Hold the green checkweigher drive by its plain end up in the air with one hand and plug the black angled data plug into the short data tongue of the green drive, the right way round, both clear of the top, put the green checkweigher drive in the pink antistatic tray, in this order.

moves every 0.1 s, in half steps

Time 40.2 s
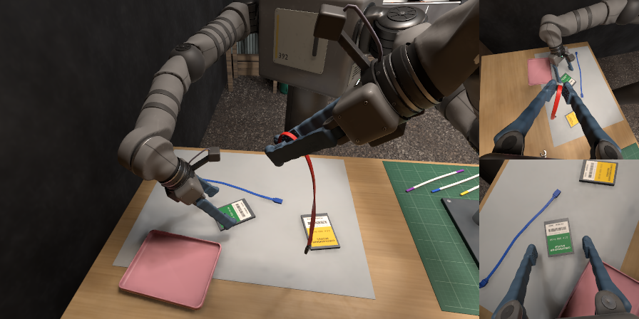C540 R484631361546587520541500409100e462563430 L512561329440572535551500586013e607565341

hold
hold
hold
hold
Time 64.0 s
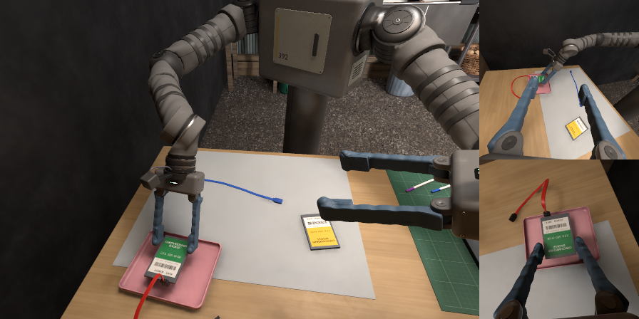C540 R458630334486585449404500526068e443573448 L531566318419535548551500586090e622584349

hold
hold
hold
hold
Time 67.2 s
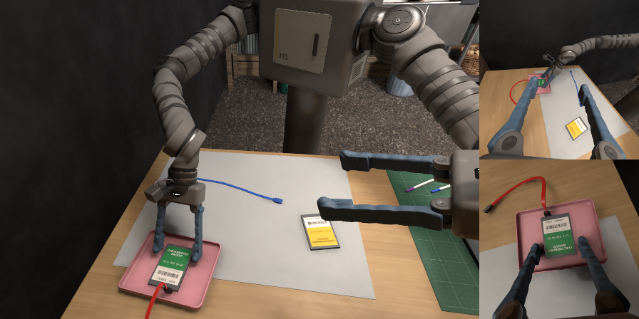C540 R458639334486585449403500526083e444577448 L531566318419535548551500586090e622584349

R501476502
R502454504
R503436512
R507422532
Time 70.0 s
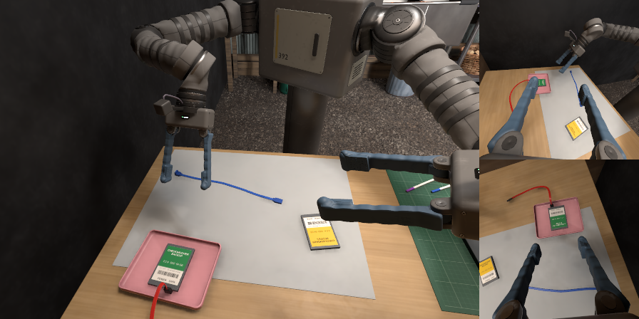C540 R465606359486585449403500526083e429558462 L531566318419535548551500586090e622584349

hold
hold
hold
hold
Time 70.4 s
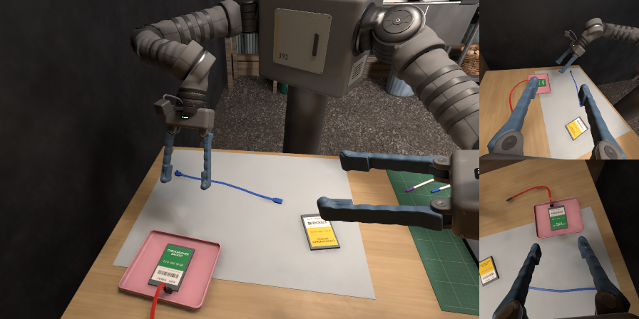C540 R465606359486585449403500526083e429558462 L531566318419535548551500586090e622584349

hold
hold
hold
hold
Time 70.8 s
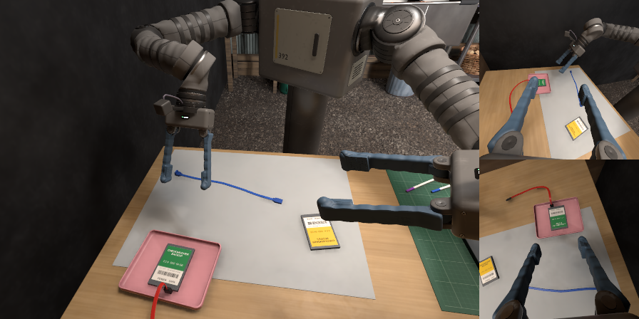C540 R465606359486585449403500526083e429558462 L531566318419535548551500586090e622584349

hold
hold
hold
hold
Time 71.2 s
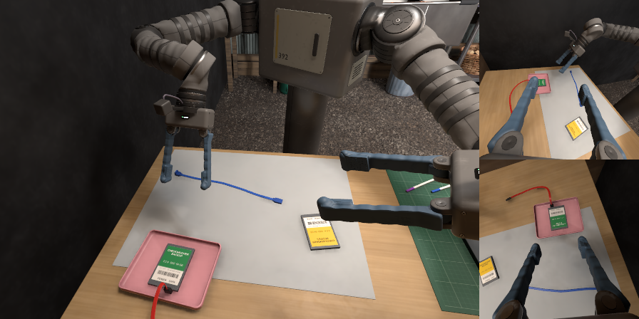C540 R465606359486585449403500526083e429558462 L531566318419535548551500586090e622584349

hold
hold
hold
hold
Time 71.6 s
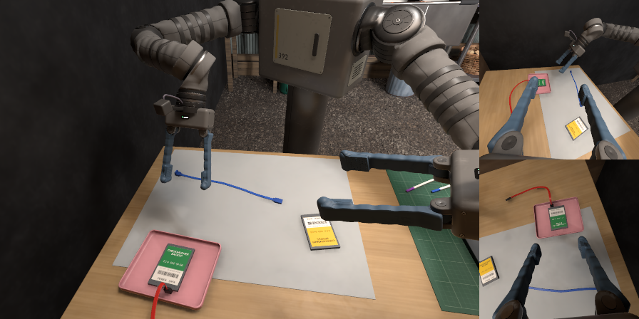C540 R465606359486585449403500526083e429558462 L531566318419535548551500586090e622584349

done
